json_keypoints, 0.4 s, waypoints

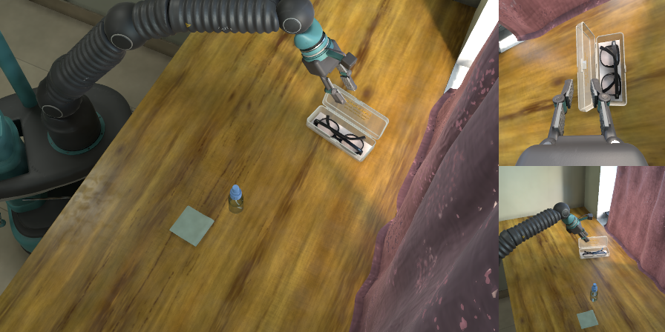R 714 -398 89, 44 -38 -81, -84 -50 -22, 30. Camera 251 -1048 1098, 17 46 -87, 95 -32 1
{"arm": {"points": [661.1, -352.4, 186.1, 735.4, -386.0, 94.5, 693.5, -410.9, 83.3]}}

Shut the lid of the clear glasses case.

{"arm": {"points": [682.9, -340.1, 187.5, 738.4, -384.5, 87.7, 695.5, -410.2, 87.8]}}
